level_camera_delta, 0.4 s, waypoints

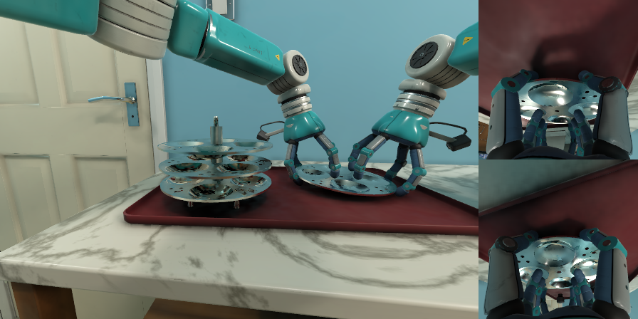R 263 113 392, -32 94 11, -87 -25 -43, 81, tips 0 -48 123, 50 0 123, 0 46 123, -47 0 123. L 163 113 429, 32 94 -12, -38 24 90, 81, tips 0 48 123, 47 0 123, 0 -46 124, -47 0 123. Base. Head 22 11. Camera 141, 0 20 98, 100 0 0

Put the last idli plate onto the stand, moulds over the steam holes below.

R494466497500506500498t500502501i492500501m500500500r500500500 L499466500500507500497t500495500i499500500m500500500r500500500 B500500500
